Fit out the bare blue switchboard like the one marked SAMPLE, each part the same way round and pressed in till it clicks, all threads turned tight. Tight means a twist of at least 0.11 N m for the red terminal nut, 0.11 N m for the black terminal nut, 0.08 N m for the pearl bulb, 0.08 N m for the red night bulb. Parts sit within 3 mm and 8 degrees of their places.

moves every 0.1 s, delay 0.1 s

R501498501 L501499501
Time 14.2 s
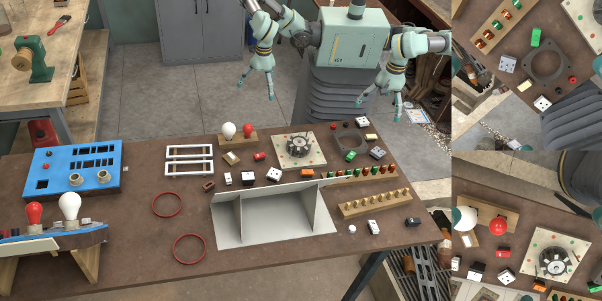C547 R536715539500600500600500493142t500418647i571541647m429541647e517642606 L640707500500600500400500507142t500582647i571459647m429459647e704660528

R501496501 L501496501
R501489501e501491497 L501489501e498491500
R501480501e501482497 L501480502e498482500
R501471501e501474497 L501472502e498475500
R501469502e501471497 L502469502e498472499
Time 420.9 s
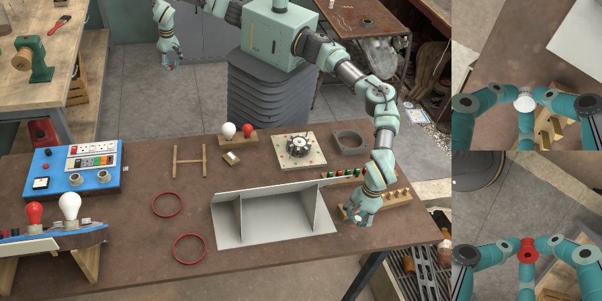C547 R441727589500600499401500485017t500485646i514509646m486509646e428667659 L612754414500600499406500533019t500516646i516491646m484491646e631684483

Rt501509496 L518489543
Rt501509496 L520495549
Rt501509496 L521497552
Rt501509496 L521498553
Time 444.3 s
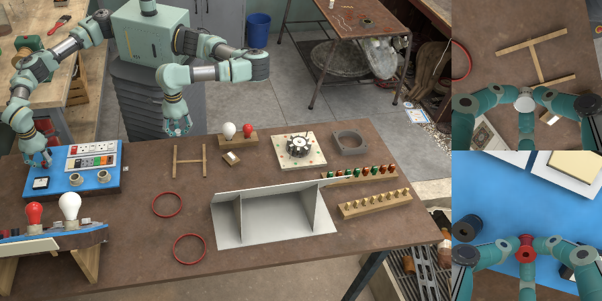C547 R329758474500600500501500400016t500483646i513508646m486509646e316700544 L458727487500600500474500597019t500516646i516490646m484490646e526668504

hold
R499498502t500510495i488492493m511490493
R499498502500499501500t500503499i496497498m504496498
R499498502499498501500t500499500i501500500m499500500
R499498502499494501500t500498500i502501500m498501500
R498499502500475500500t500497500i502502500m497501500
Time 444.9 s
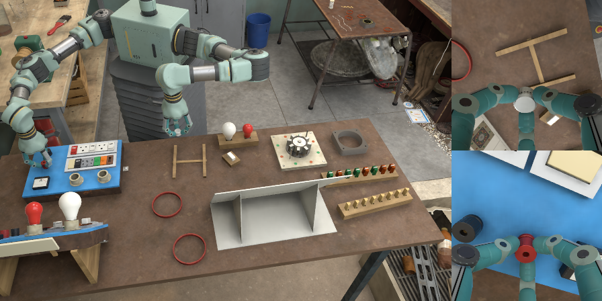C547 R329757474500600500501500400019t500482647i514509647m485510647e316700544 L458727487500600500474500597019t500516646i516490646m484490646e526668504

R499499502500453500500t500496500i503502500m496502500
R499499502500434500500i504502499
R499499502500424500500i504501499m498501500
R499498502500420500500
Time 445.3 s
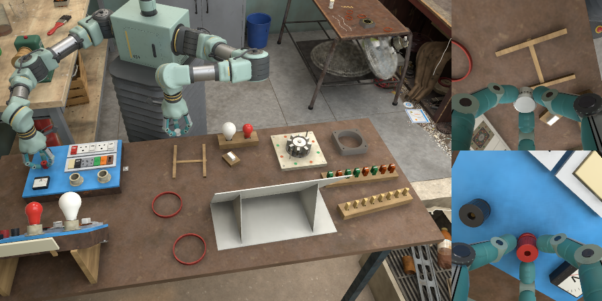C547 R329758474500600500547500412027t500478647i518511647m481512647e315698544 L458727487500600500474500597019t500516646i516490646m484490646e526668504

R499498502500418500500i501500500
R500498502500418501500
R500498501500417501500
R500499501501417501500
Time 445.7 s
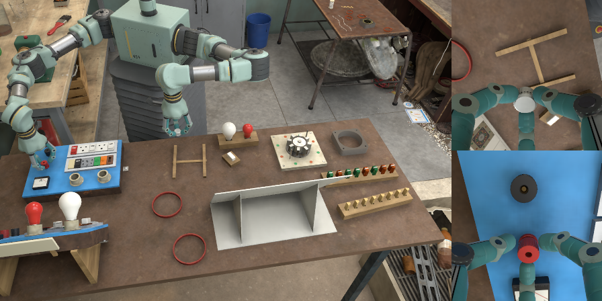C547 R329757474500600499598500479029t500478647i520511646m481512647e315694544 L458727487500600500474500597019t500516646i516490646m484490646e526668504

R500499501501417500500
R500499502501418500500
R500498502500418500500
R500498502500417500500
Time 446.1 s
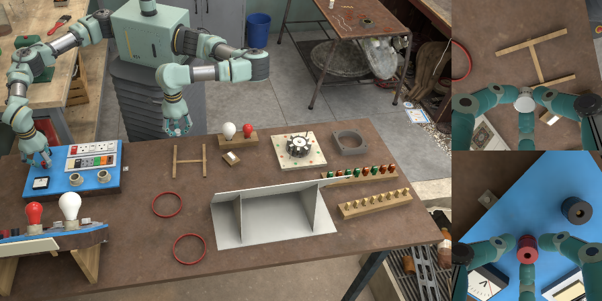C547 R329757474499600500579500561029t500478647i520511646m481512647e315691544 L458727487500600500474500597019t500516646i516490646m484490646e526668504

R500499502500417500500
R500499502500417500500
R500499501500417500500
R500499501500417500500
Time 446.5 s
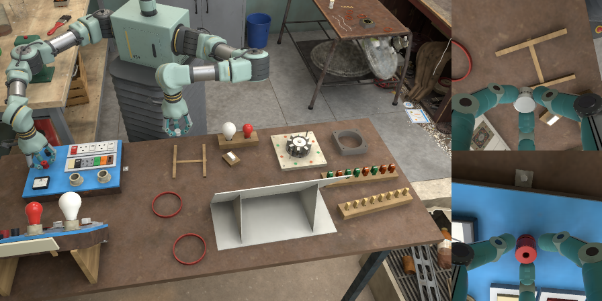C547 R329757474500600500503500600029t500478647i520511646m481512647e315688544 L458727487500600500474500597019t500516646i516490646m484490646e526668504

R499498501500417500500
R499498502500418500500
R499498502500418500500
R500499502500417500500
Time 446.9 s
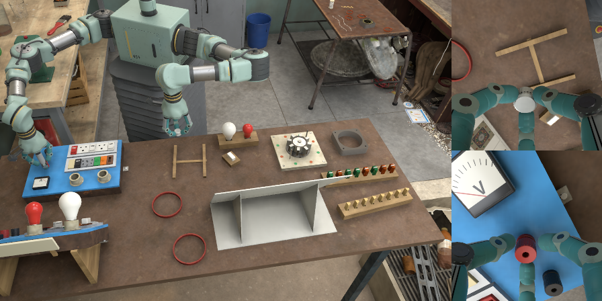C547 R329757474500600500425500566029t500478647i520511646m481512647e316686543 L458727487500600500474500597019t500516646i516490646m484490646e526668504

R500499502500417500500
R500499502500417501500
R500498502500417501500
R500499501500417501500
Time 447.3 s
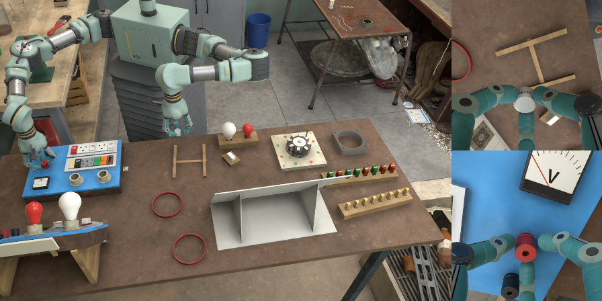C547 R329757474499600500401499484029t500478647i520511646m481512647e316684543 L458727487500600500474500597019t500516646i516490646m484490646e526668504

R500498501501421500500
R499499502501442500500
R499498501500466500500 Lt501491496i487507493m513507494
R500499502500485500500
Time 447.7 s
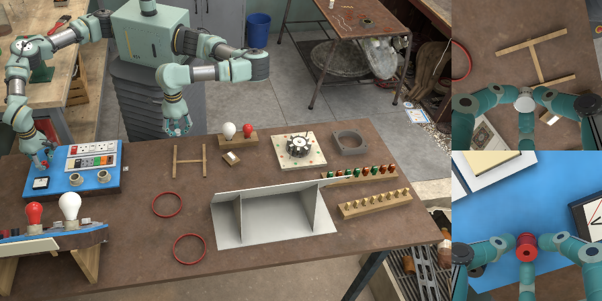C547 R329757474499600500440500420029t500478647i520511646m481512647e317683543 L458727487500600500474500597019t500516646i516490646m484490646e526668504

hold
hold
hold
Rt500505500i497498501m504497500
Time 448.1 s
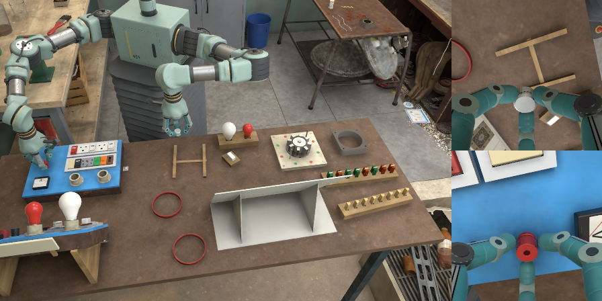C547 R329757474499600500447500415029t500478647i520511646m481512647e317683543 L458727487500600500474500597019t500516646i516490646m484491646e526668504

R499499501500501499500t500506500
R499499501500502499500t500506500i496498500m504497500
R500499502500503499500i495497500m505497500
Rt500500499i494497499
